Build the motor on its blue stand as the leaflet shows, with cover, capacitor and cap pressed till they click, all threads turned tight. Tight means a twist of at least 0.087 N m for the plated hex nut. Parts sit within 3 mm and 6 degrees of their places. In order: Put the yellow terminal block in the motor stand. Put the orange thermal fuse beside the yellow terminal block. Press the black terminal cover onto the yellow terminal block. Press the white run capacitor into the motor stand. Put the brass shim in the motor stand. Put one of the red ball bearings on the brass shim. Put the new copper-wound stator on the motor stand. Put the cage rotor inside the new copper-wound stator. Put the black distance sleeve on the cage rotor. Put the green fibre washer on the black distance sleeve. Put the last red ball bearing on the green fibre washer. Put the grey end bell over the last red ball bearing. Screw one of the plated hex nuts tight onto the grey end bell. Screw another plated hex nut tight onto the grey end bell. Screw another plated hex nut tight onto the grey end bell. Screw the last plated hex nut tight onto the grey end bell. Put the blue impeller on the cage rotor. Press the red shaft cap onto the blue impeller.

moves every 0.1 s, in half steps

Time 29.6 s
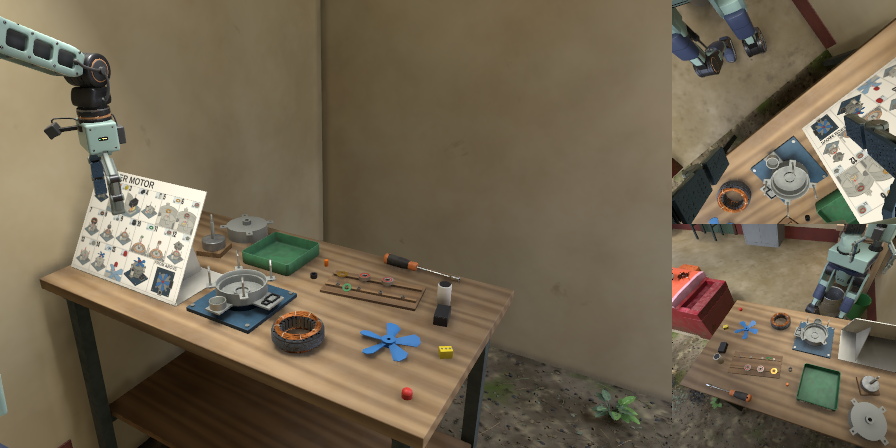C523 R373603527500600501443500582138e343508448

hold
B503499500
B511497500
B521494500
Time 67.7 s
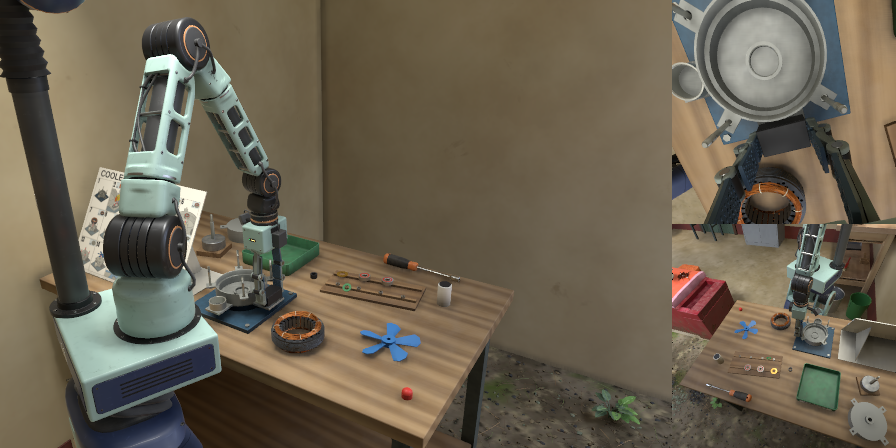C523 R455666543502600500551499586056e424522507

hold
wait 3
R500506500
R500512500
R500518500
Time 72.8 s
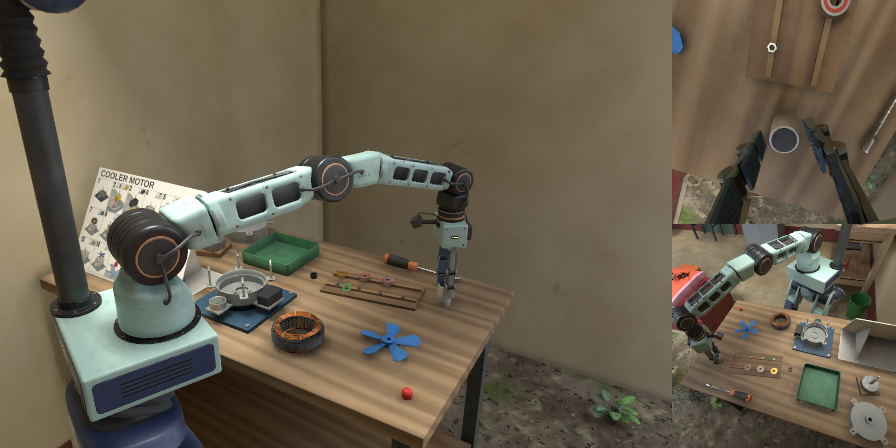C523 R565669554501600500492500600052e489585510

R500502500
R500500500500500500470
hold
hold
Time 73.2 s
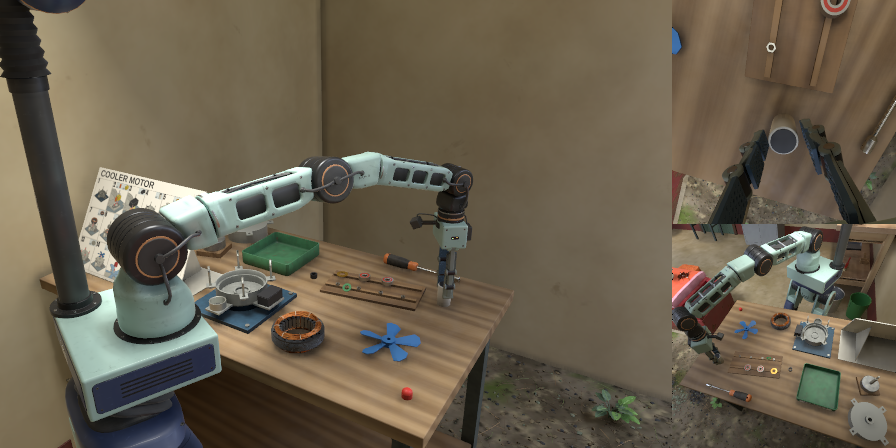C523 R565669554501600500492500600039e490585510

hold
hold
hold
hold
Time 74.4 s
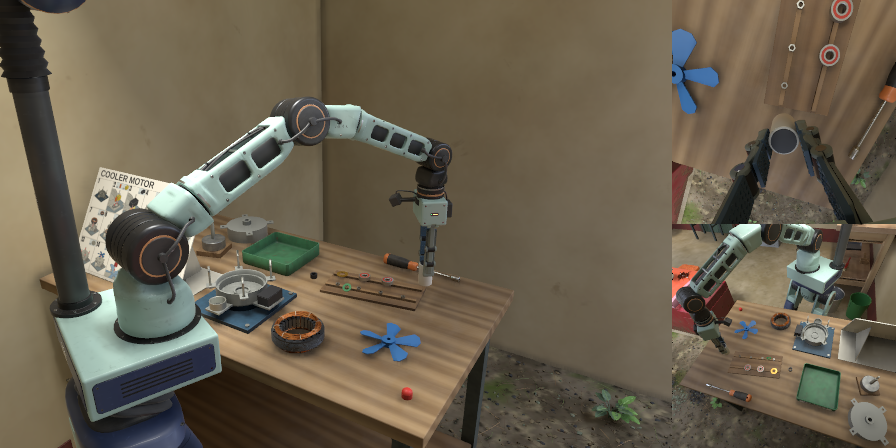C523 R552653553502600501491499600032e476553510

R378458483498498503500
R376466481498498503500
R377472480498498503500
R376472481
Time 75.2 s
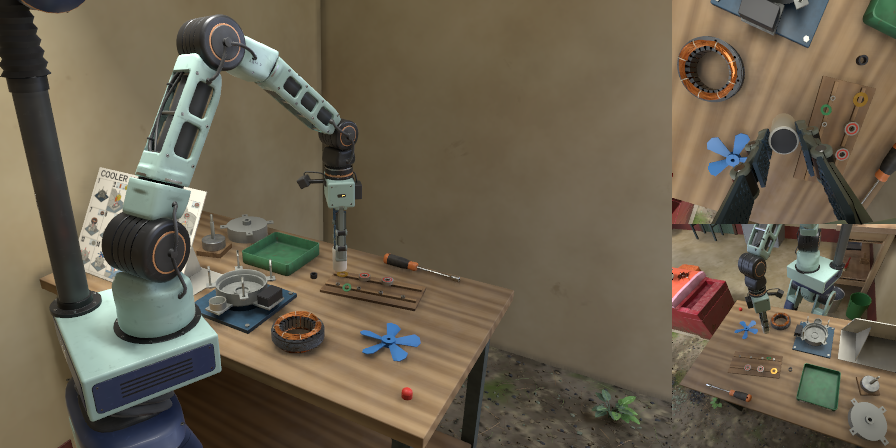C523 R495639545502600501488499599032e440519496

R373486482
R376488481499498502500
R376490481499498502500
R375494483499498502500
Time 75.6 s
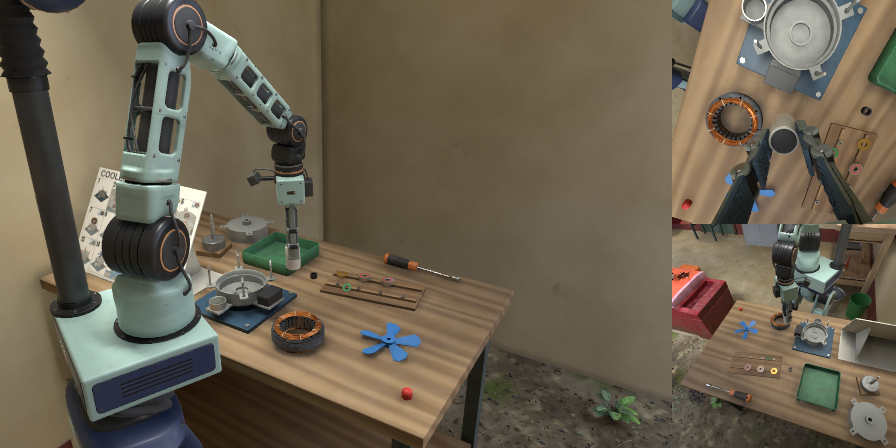C523 R467636541501600502486499599032e427511484

R377498484499498502500
R375502483499498502500
R377508484499498502500
R384522484
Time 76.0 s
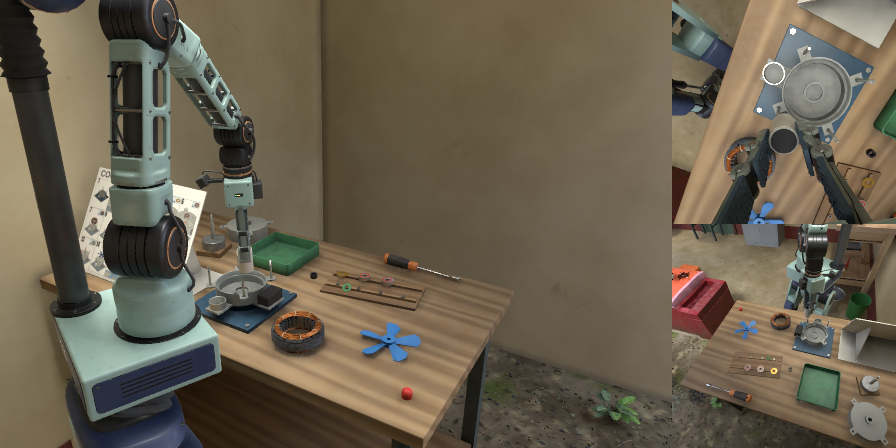C523 R439637538502600501484499599032e420508474

R409550487498498503500
R437570492
R468572497500500503500
R491558499502500501500
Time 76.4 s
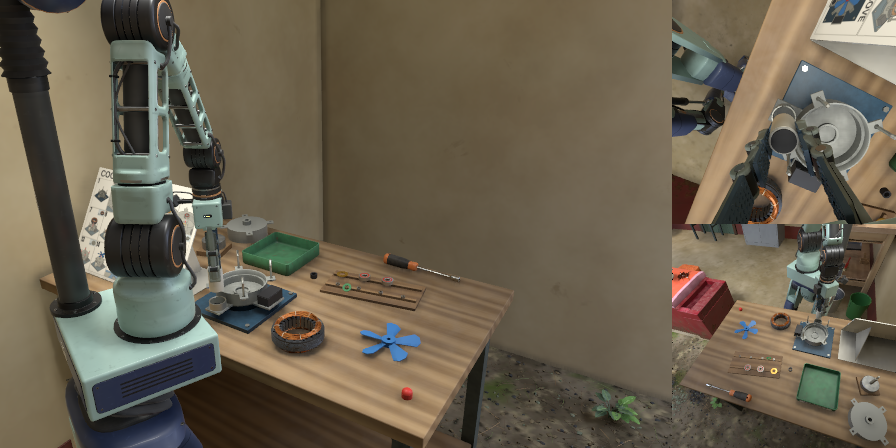C523 R425648536501600500483500599032e418510483

R501530498
hold
R500498500
hold
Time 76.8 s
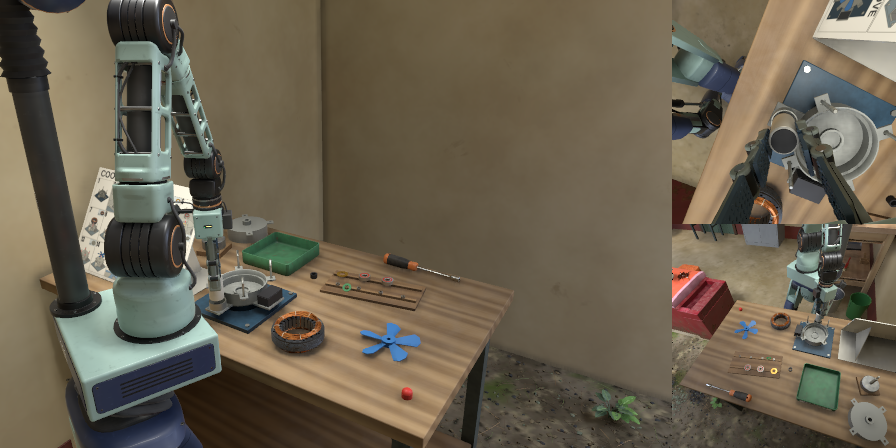C523 R424654535501600501483499599032e418511486

hold
hold
R502504501
R502508501
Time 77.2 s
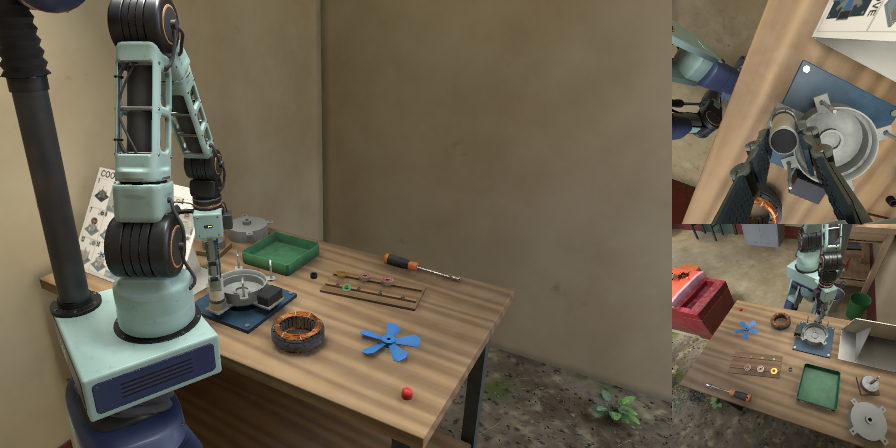C523 R424654536501600501483499599032e418511487

R502510501
R500510500
R498512499
R498512499
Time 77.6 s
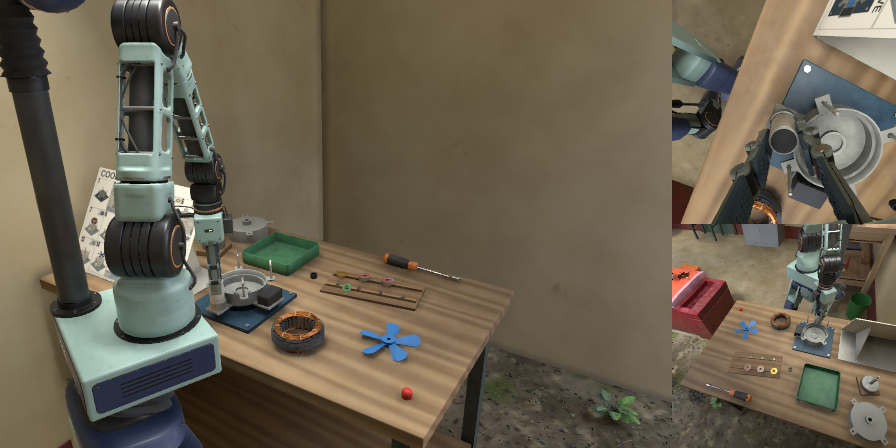C523 R424657536501600501483499599032e418512489

R500510500
R500510500
R500500500
hold
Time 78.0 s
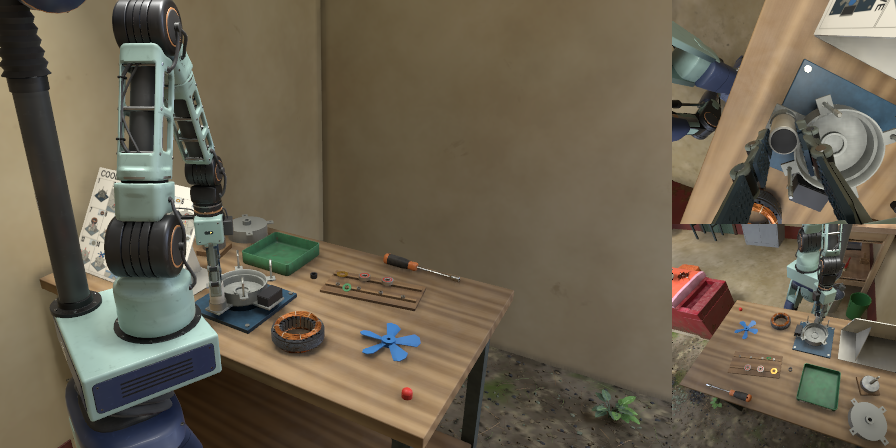C523 R424658536501600501483499599032e418512490

hold
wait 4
R500502500
R500508500
R500514500
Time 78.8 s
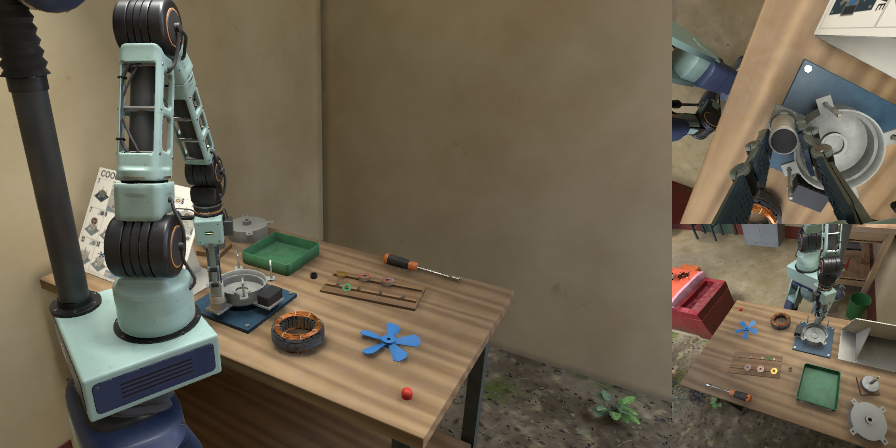C523 R424658536501600501483499599032e418513491

R500518500
R500518500
R500522500
R500526500
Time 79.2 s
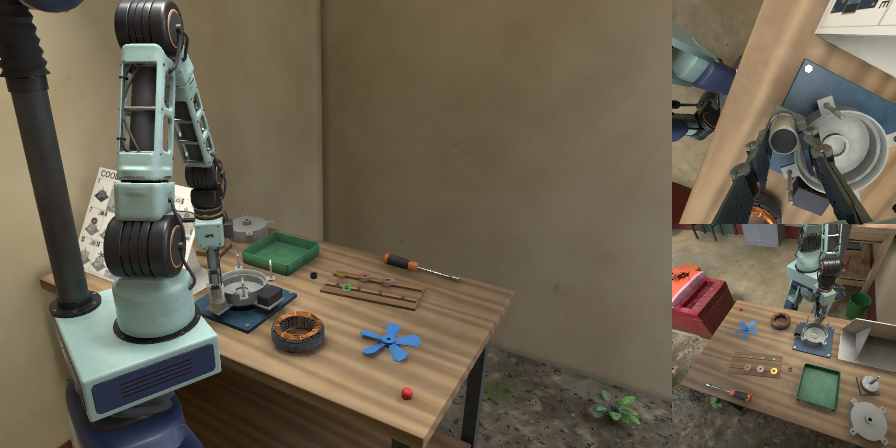C523 R424659536501600501483499599032e418513492

R500528500
R500522500
hold
hold
R500510500
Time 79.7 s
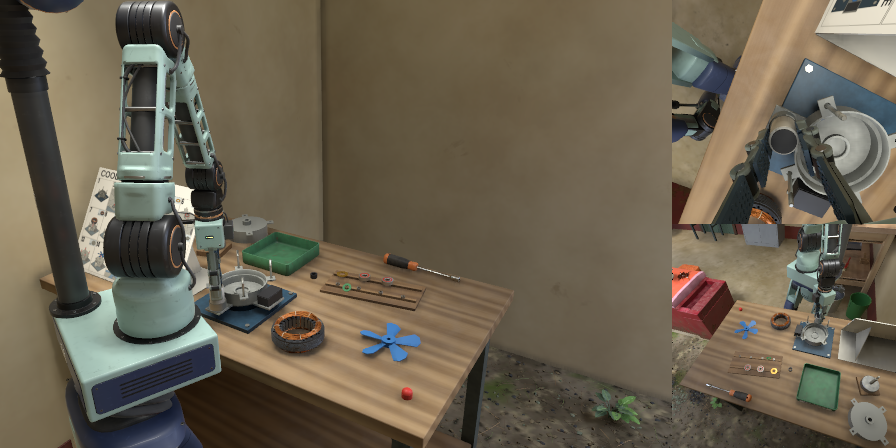C523 R424660536501600501483499599032e418514493

R500500500500500500512
R500498500
hold
R500498500
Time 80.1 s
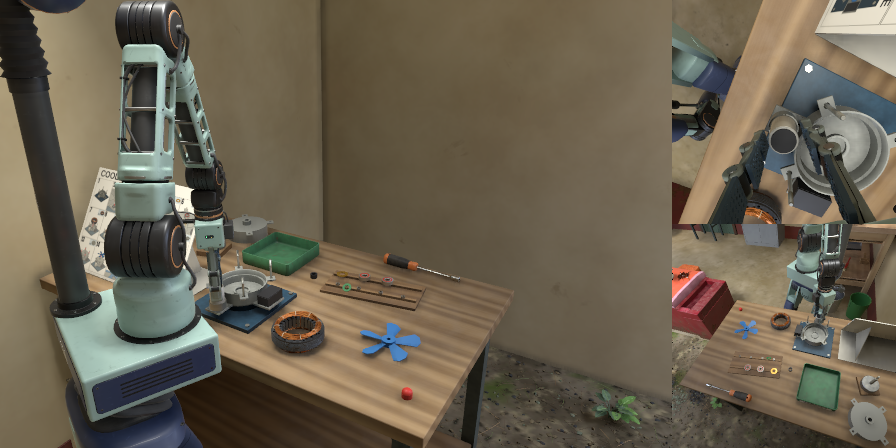C523 R424660536501600501483499599045e418514493

hold
hold
hold
R500478500
R502454501
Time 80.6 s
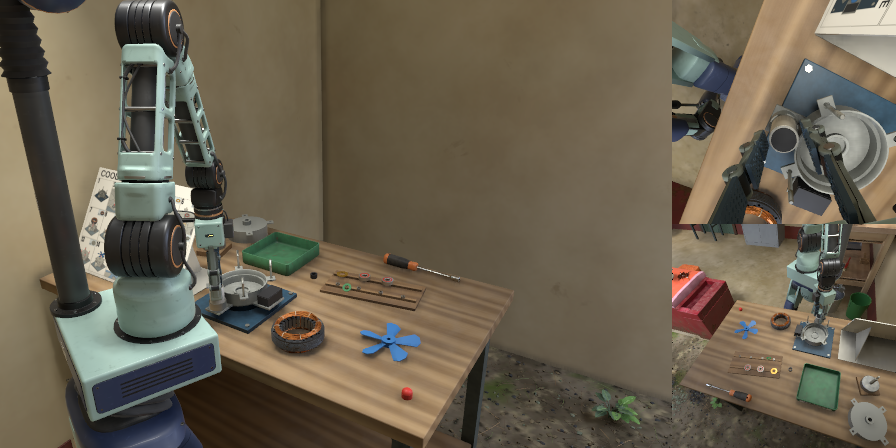C523 R424658536501600501483499599045e418513491

R513432509500502500500
R531422522499504502500
R559442541499506502500
R583472556500508500500
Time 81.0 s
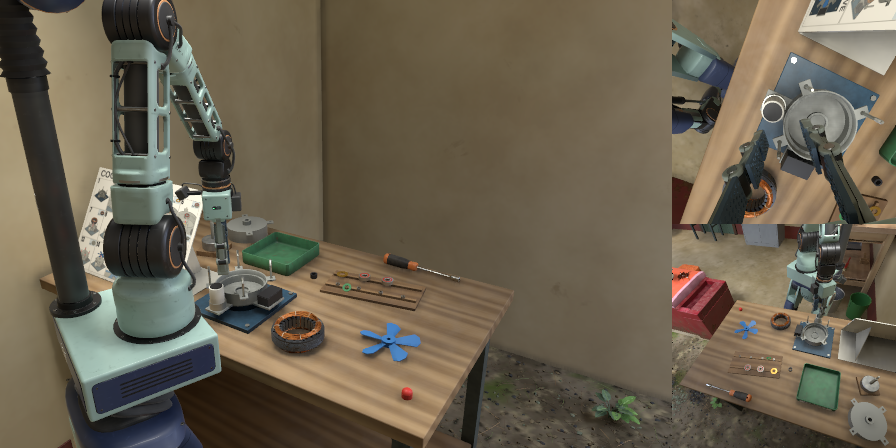C523 R431643541500600501486499599045e419510481

R592500564498510499500
R595512567498512499500
R593520563501510498500
R591526562501510498500
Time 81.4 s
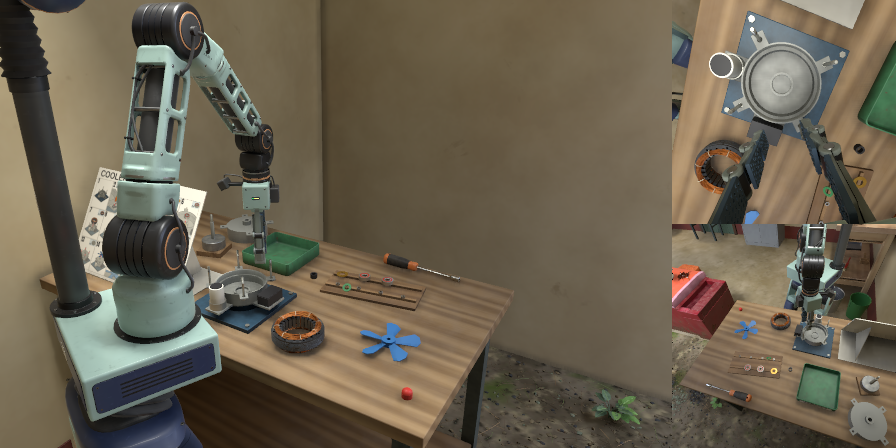C523 R449644553500600500493500600045e426515495

R591530562501510498500
R592534564501510498500
R588534562503510500500
R589538561503510500500
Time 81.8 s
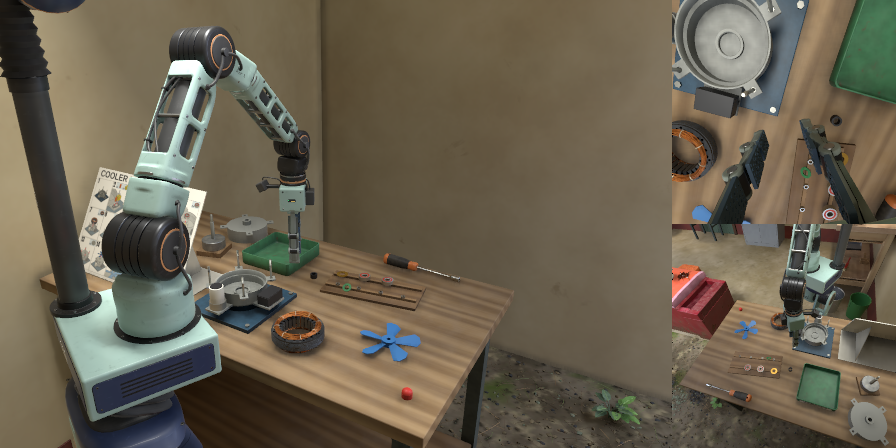C523 R472651568500600500502500600045e437526510

R589542560501510498500
R585542560501510498500
R582544558504508498500
R578546552504508498500
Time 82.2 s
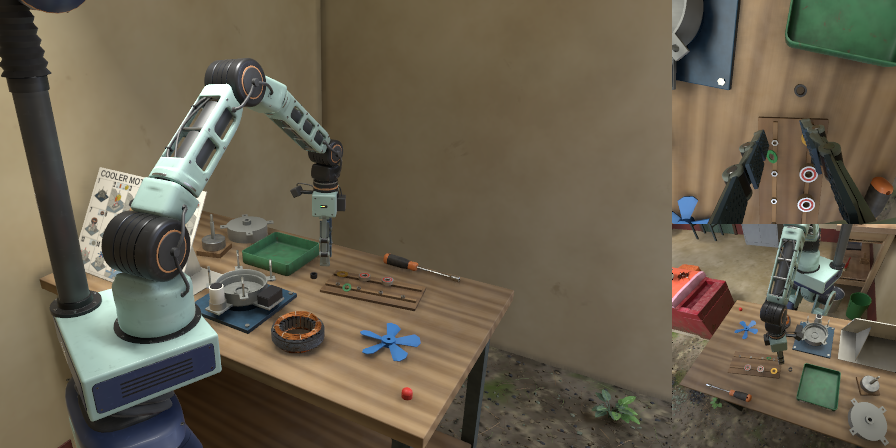C523 R491661581500600500509500600045e448542522

R559542541501506498500
R536532528501504498500
R517516514
hold
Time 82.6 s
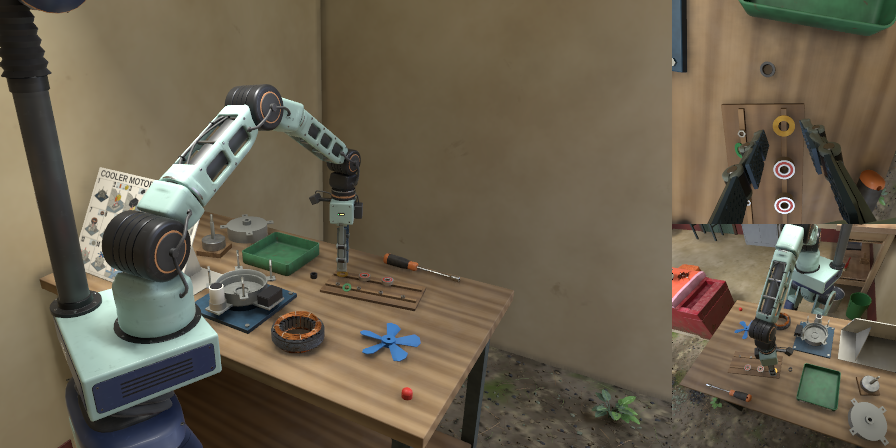C523 R500668587500600500512500599045e454553527

hold
hold
R497510500
R497520500
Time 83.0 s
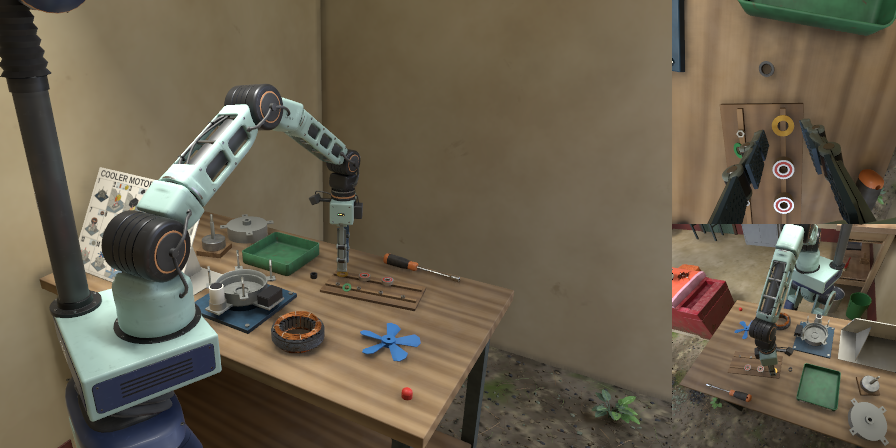C523 R500668587501600501512499599045e454553527

R498526499500502500500
R500524500
R500518500
R500512500
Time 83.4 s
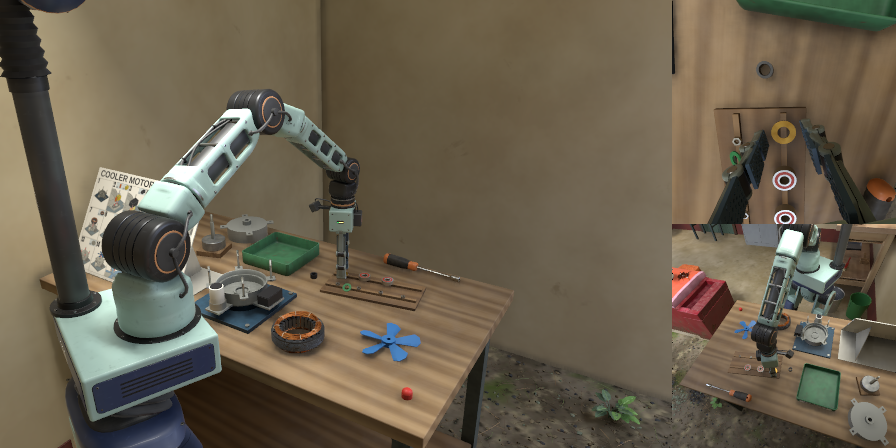C523 R500673587501600500513500599045e455556529

R500506500
hold
hold
R500500500500500500482
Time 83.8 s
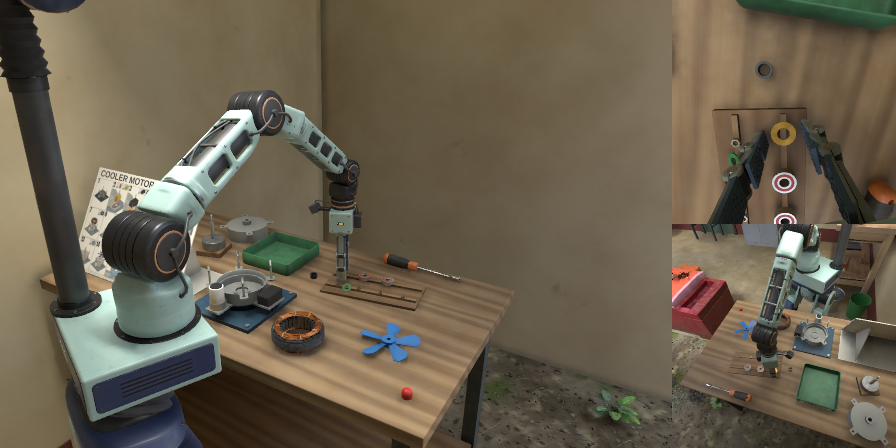C523 R500674587501600501513499599045e455556529

hold
hold
hold
hold
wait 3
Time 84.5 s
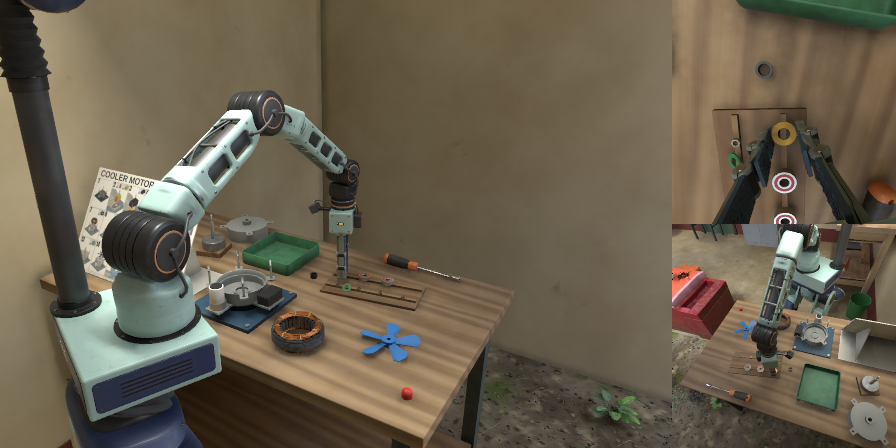C523 R500674587501600501513499599030e455556529

R497480498
R489458495500498500500
R464442482500496500500
R437438468500494500500
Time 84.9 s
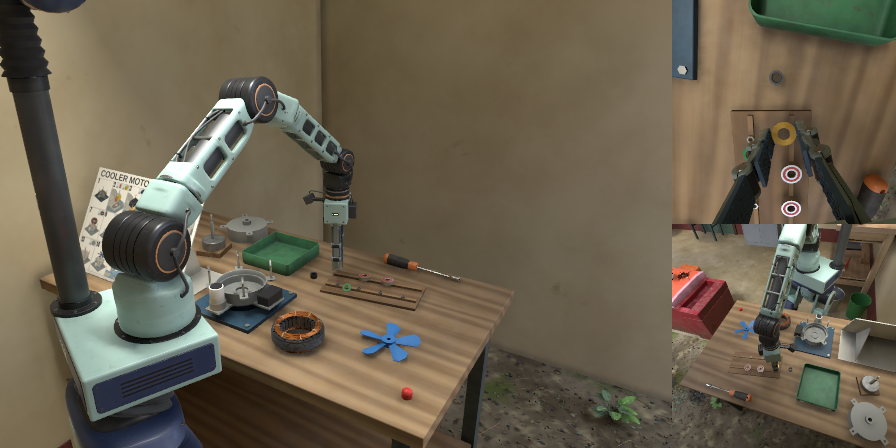C523 R495665585501600501511499599030e452549526

R418436460500492500500
R412440455499492502500
R410446454496492502500
R407450452497492500500
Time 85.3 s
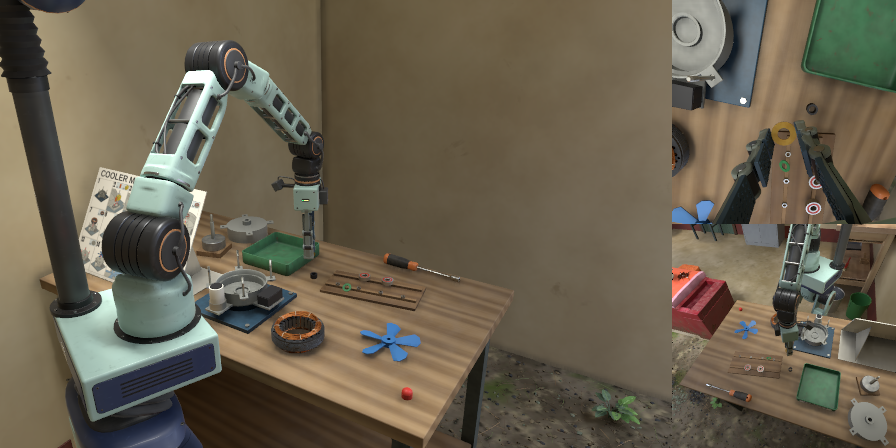C523 R475652575501600501505499600030e440531516

R404456449497492500500
R404462449499490502500
R402472451499490502500
R399484449496492502500
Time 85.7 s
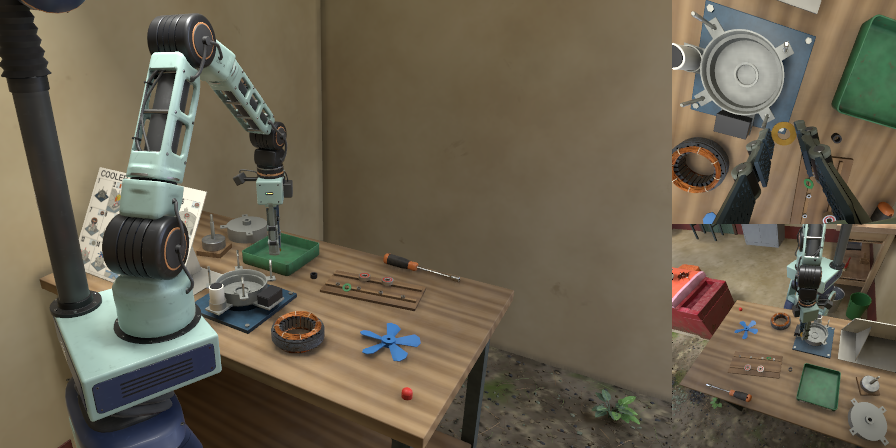C523 R454645564501600502498498600030e428519502

R401506450497492500500
R410530454499492502500
R437562468499494502500
R463586479499496502500
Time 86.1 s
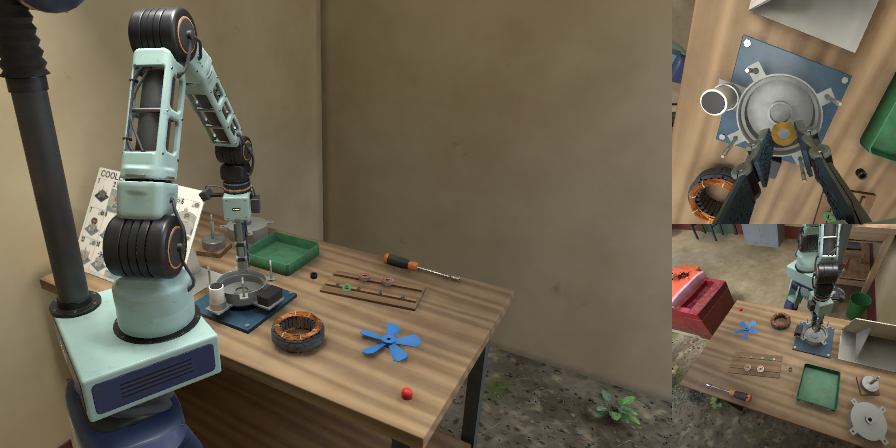C523 R437654555501600501493499600030e422516499

R483580493
R497556498
R501528498
hold
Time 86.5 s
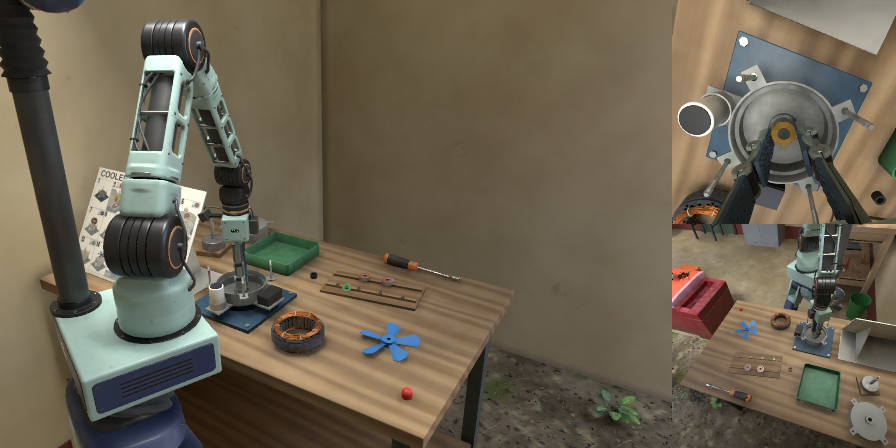C523 R436665555500600501493499600030e423522507

hold
hold
hold
R500502500
R500506500
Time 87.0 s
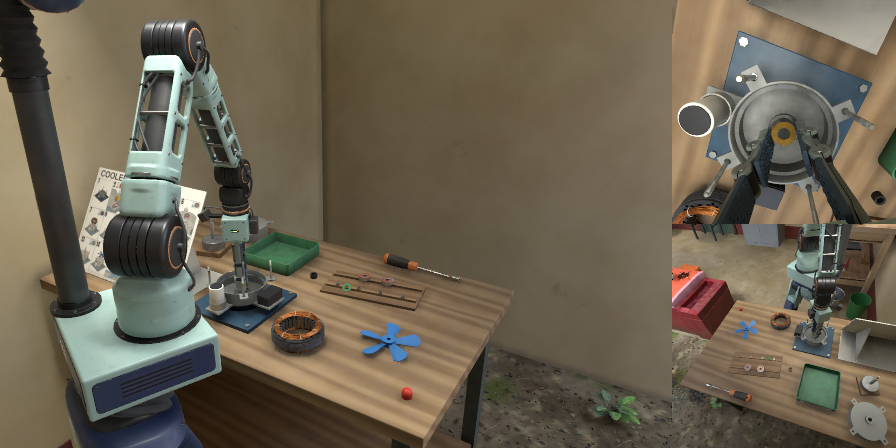C523 R436665555500600501493499600030e423522507

R500508500
R500510500
R498510499
hold
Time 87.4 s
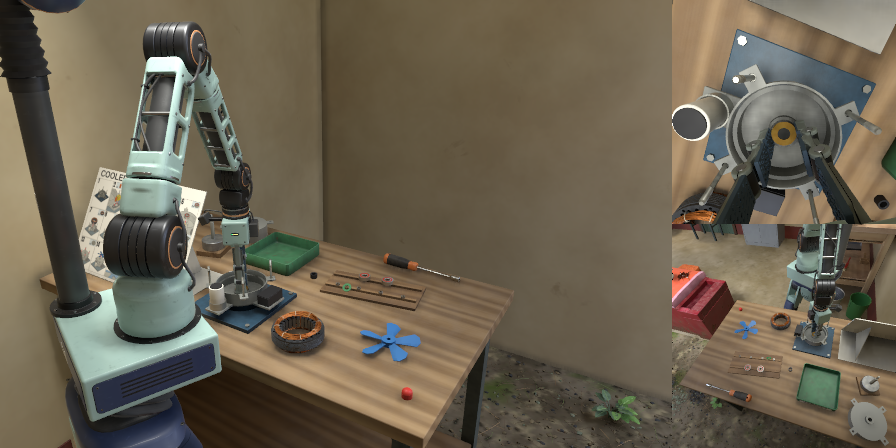C523 R436667555500600501493499600030e423523509

hold
hold
R500498500500500500510
hold
hold
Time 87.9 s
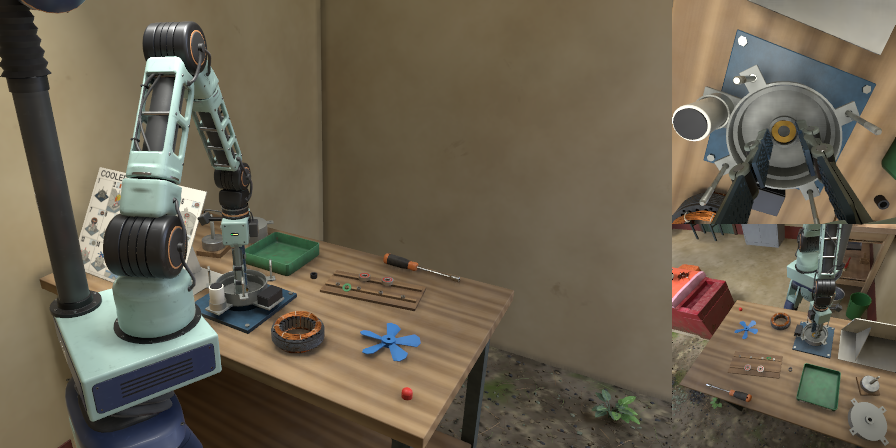C523 R436667554500600501493499600039e423522509

hold
hold
hold
R500476500
R503448502
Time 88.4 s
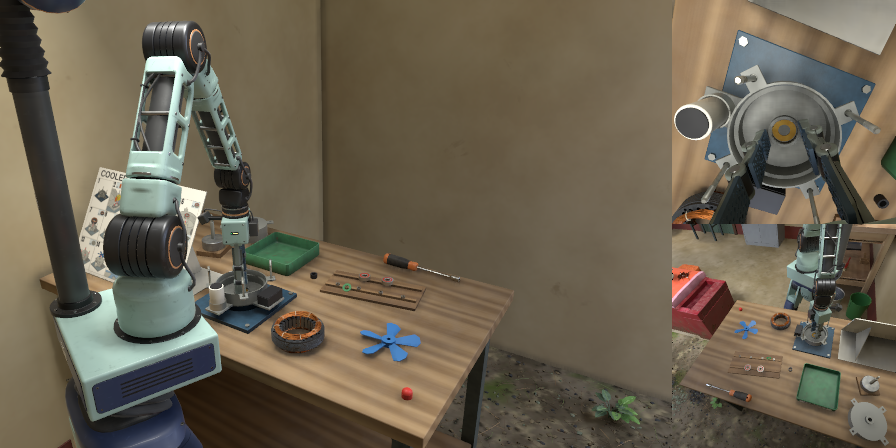C523 R436665555500600501493499600040e423521507

R520424507
R541414514500500500506
R570430525
R598456535
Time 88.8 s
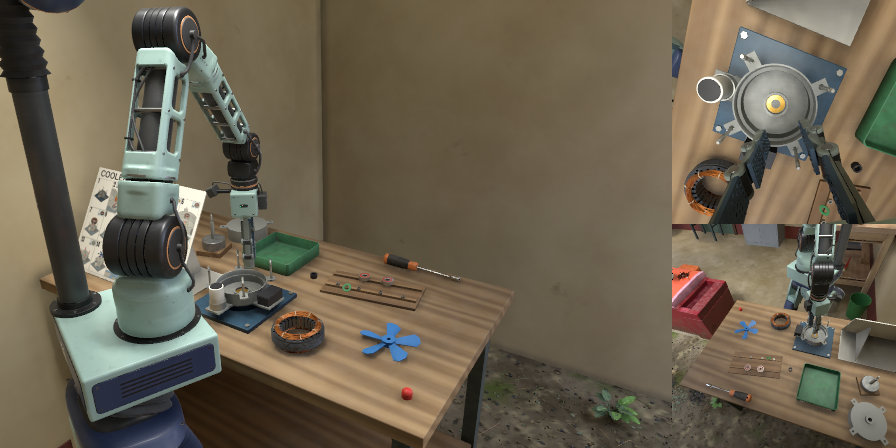C523 R444648557501600501493499600046e424516498

R614480539
R617494538
R616504540
R614512539
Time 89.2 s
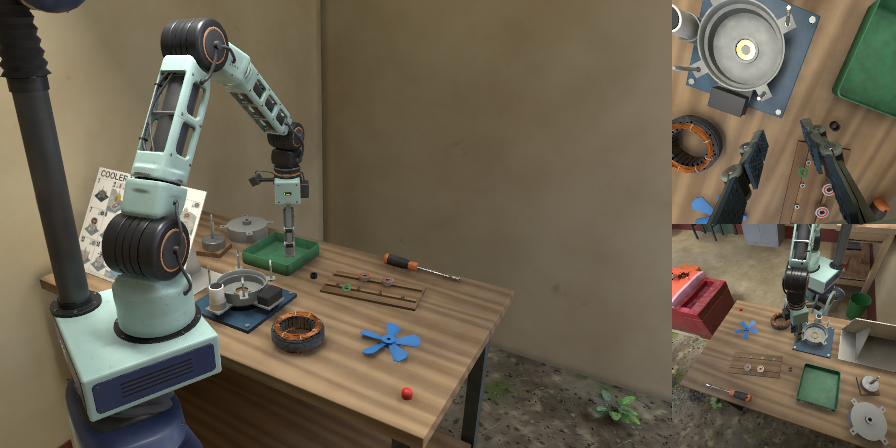C523 R469646566500600501492499600046e435522505

R613520538
R613524538
R610532538501498498500
R608538537
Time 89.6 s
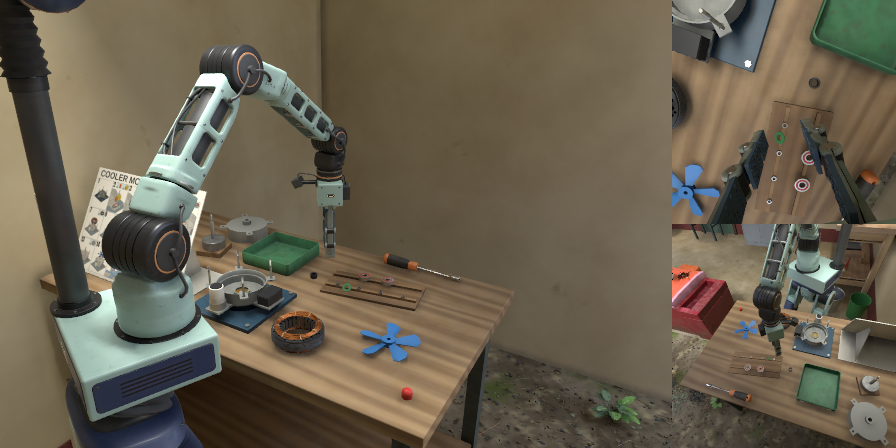C523 R494651574500600500492500600046e449535515

R602548535
R590554532
R563556522
R535548513
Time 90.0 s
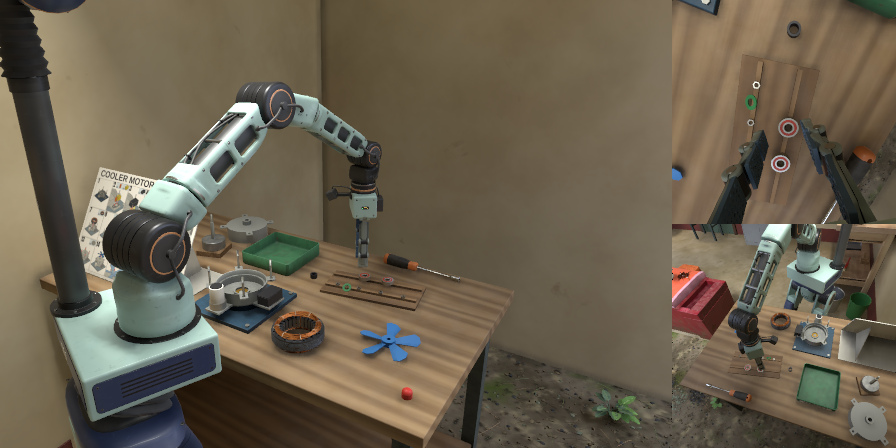C523 R514662580500600500492500600046e462552522

R513528506
hold
hold
hold
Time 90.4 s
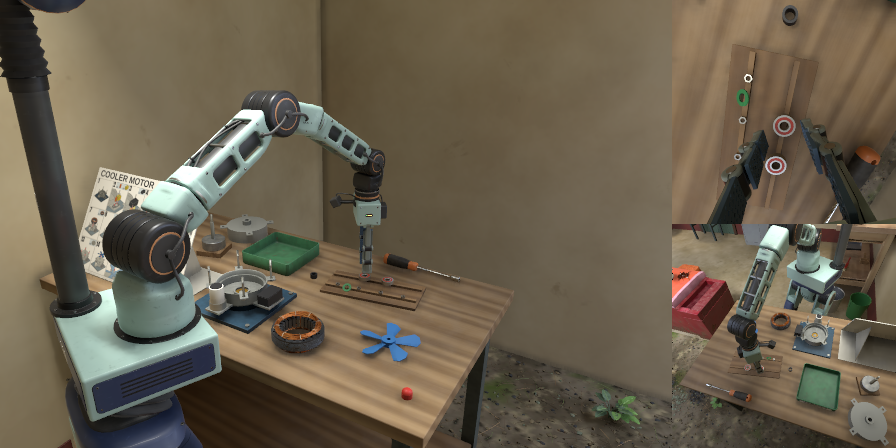C523 R515665581500600501492500600046e463555523

R499510502
R499520502
R497524500
R497522500
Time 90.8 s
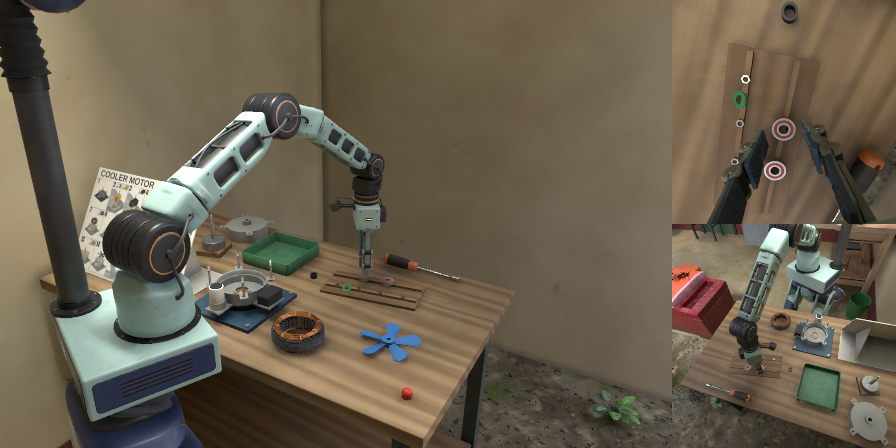C523 R515669581501600501492500600046e463556524

R500518500
R502512501
R500506500
R500504500
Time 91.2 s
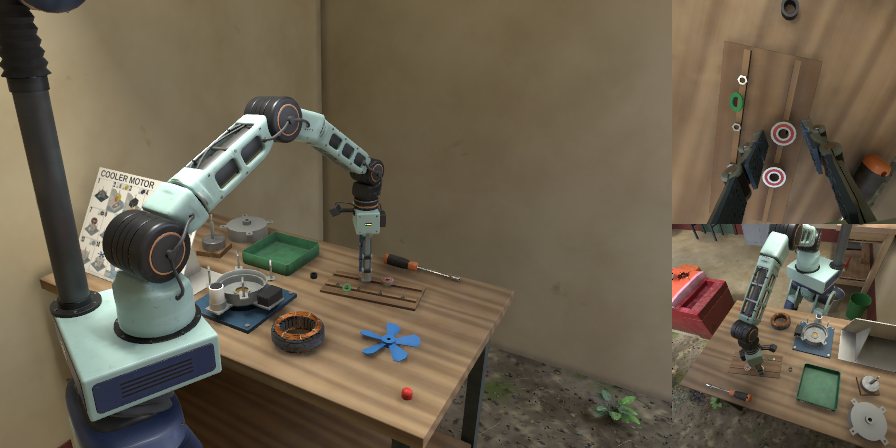C523 R515672581501600501492499600046e464558524

hold
R500500500
R500498500500500500477
hold
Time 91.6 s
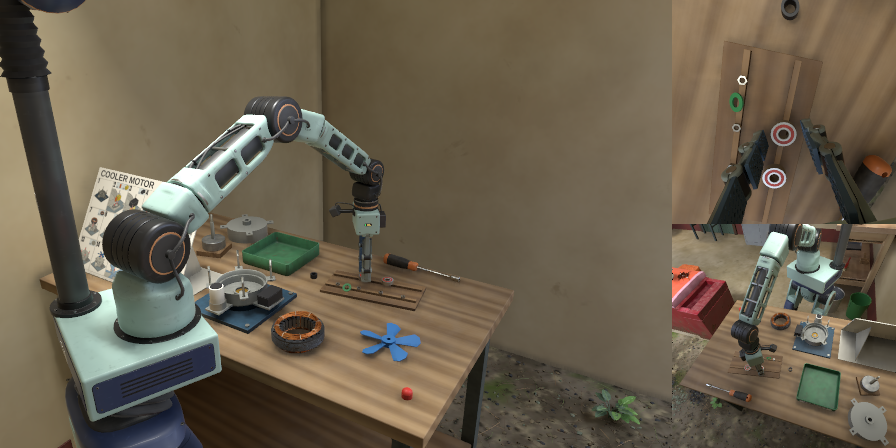C523 R515672581501600501492499600044e464558525

R500500500
hold
hold
hold
